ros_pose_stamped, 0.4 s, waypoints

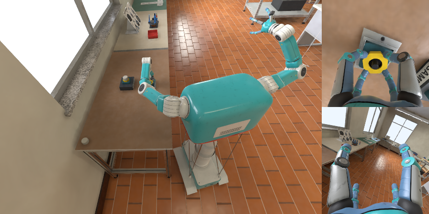R 439 -443 499, 100 0 -7, -3 -92 -39, 126, tips 0 -73 123, 72 0 123, 0 72 123, -72 0 123. L 599 324 48, -1 0 -100, -78 63 1, 49, tips 0 31 123, 31 0 123, 0 -31 123, -31 0 123. Base. Camera -437 425 957, 62 -11 -78, -25 -97 -6
right_pose: {position: {x: 0.4388, y: -0.4427, z: 0.4991}, orientation: {x: -0.717, y: 0.147, z: -0.668, w: 0.135}}
right_gripper: {position: 0.1261}
right_thumb: {thumb_x: 0.0000, thumb_y: -0.0726, thumb_z: 0.1232}
right_index: {index_x: 0.0724, index_y: 0.0000, index_z: 0.1233}
right_middle: {middle_x: 0.0000, middle_y: 0.0724, middle_z: 0.1233}
right_ring: {ring_x: -0.0724, ring_y: 0.0000, ring_z: 0.1233}
left_pose: {position: {x: 0.5989, y: 0.3237, z: 0.0477}, orientation: {x: 0.430, y: -0.903, z: -0.003, w: 0.004}}
left_gripper: {position: 0.0488}
left_thumb: {thumb_x: 0.0000, thumb_y: 0.0312, thumb_z: 0.1228}
left_index: {index_x: 0.0314, index_y: 0.0000, index_z: 0.1227}
left_middle: {middle_x: 0.0000, middle_y: -0.0310, middle_z: 0.1227}
left_ring: {ring_x: -0.0309, ring_y: 0.0000, ring_z: 0.1227}
base: {forward: 0.0000, left: 0.0000, turn_left: 0.000}

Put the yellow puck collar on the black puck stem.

right_index: {index_x: 0.0723, index_y: 0.0000, index_z: 0.1233}
right_middle: {middle_x: 0.0000, middle_y: 0.0723, middle_z: 0.1233}
left_pose: {position: {x: 0.5984, y: 0.3235, z: 0.0452}, orientation: {x: 0.429, y: -0.903, z: -0.003, w: 0.004}}
left_gripper: {position: 0.0338}
left_thumb: {thumb_x: 0.0000, thumb_y: 0.0162, thumb_z: 0.1168}
left_index: {index_x: 0.0092, index_y: 0.0000, index_z: 0.1142}
left_middle: {middle_x: 0.0020, middle_y: -0.0100, middle_z: 0.1151}
left_ring: {ring_x: -0.0109, ring_y: 0.0000, ring_z: 0.1157}
base: {forward: 0.0001, left: 0.0001, turn_left: 0.000}
